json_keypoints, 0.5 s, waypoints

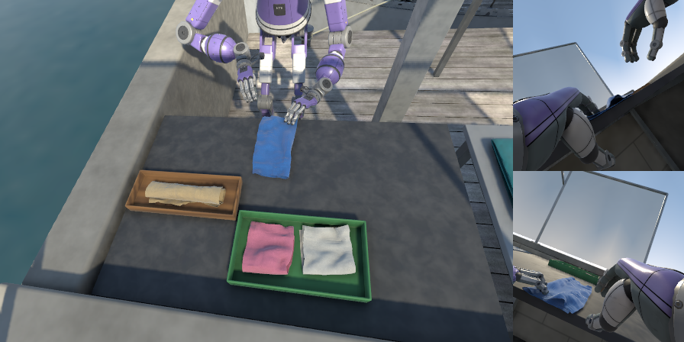R 483 -68 862, 64 31 -71, 74 0 67, 41, tips 15 19 124, 21 75 125, 4 75 125, -13 76 122. L 534 84 777, 71 -42 -57, -49 29 -82, 70, tips 15 -5 125, 21 -90 125, 4 -90 126, -13 -90 122. Base. Camera 1305 132 1647, -51 -16 -85, -13 99 -11
{"right": {"points": [406.6, -104.6, 947.1, 460.1, -67.8, 841.6, 505.7, -67.7, 882.6], "thumb": [14.6, 18.6, 124.3], "index": [20.9, 74.9, 125.3], "middle": [3.9, 75.0, 125.1], "ring": [-12.5, 75.7, 121.9]}, "left": {"points": [449.0, 134.6, 844.9, 511.9, 97.4, 739.7, 556.0, 71.2, 813.9], "thumb": [14.8, -4.6, 124.6], "index": [21.1, -90.0, 125.5], "middle": [4.1, -89.7, 125.7], "ring": [-12.9, -89.6, 121.7]}, "base": [0.0, 0.0, 0.000]}

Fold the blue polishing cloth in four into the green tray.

{"right": {"points": [406.4, -104.5, 946.9, 460.0, -67.6, 841.5, 505.4, -67.6, 882.3], "thumb": [14.8, 19.2, 124.3], "index": [20.9, 74.2, 125.2], "middle": [4.0, 74.3, 125.0], "ring": [-12.5, 75.8, 121.9]}, "left": {"points": [438.0, 141.3, 843.7, 499.0, 100.1, 739.6, 539.9, 72.6, 809.9], "thumb": [14.9, -4.5, 124.6], "index": [20.9, -84.2, 125.9], "middle": [4.0, -87.3, 125.2], "ring": [-12.8, -89.2, 121.7]}}
